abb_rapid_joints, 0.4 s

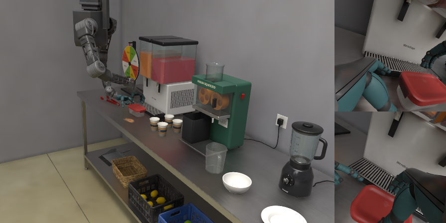R joints 28 31 -80 91 26 -32 26, 360 4 110, -11 9 -99, 66 75 0, 74, tips 15 -2 124, 21 87 125, 4 87 125, -12 86 121. L joints -24 13 -44 73 80 46 10, 271 75 48, 62 -53 -57, -65 -76 1, 96, tips 15 12 123, 24 -106 124, 5 -113 125, -10 -41 66. Torso joints 735. Base. Camera 1067 -2419 941, -17 93 -34, 98 20 5
T_ROB_R: MoveAbsJ [27.5,30.7,-80.4,91.3,26.1,-32.4,26.3], vmax, fine, tool0;
T_ROB_R: g_MoveTo 73.6;
T_ROB_R: Set_thumb [15.4,-1.6,124.4];
T_ROB_R: Set_index [20.9,87.0,125.4];
T_ROB_R: Set_middle [4.2,87.0,125.1];
T_ROB_R: Set_ring [-12.4,86.4,121.2];
T_ROB_L: MoveAbsJ [-23.6,12.7,-44.1,73.5,79.6,45.9,10.0], vmax, fine, tool0;
T_ROB_L: g_MoveTo 96.0;
T_ROB_L: Set_thumb [14.8,12.3,122.8];
T_ROB_L: Set_index [24.1,-105.6,124.2];
T_ROB_L: Set_middle [5.3,-112.8,124.5];
T_ROB_L: Set_ring [-9.8,-40.6,66.0];
Set_torso [735.0];
Set_base [0.0,0.0,0.0];

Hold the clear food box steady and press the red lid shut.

T_ROB_R: MoveAbsJ [27.4,30.8,-80.2,91.7,25.4,-33.0,26.5], vmax, fine, tool0;
T_ROB_R: g_MoveTo 43.1;
T_ROB_R: Set_thumb [15.4,18.9,124.3];
T_ROB_R: Set_index [20.9,74.1,125.4];
T_ROB_R: Set_middle [4.2,74.1,125.2];
T_ROB_R: Set_ring [-12.4,75.1,121.3];
T_ROB_L: MoveAbsJ [-22.5,13.0,-44.7,72.4,78.4,46.0,11.6], vmax, fine, tool0;
T_ROB_L: g_MoveTo 95.6;
T_ROB_L: Set_thumb [14.9,12.7,122.4];
T_ROB_L: Set_index [24.1,-105.8,124.1];
T_ROB_L: Set_middle [6.2,-115.4,123.1];
T_ROB_L: Set_ring [-9.8,-40.6,65.7];
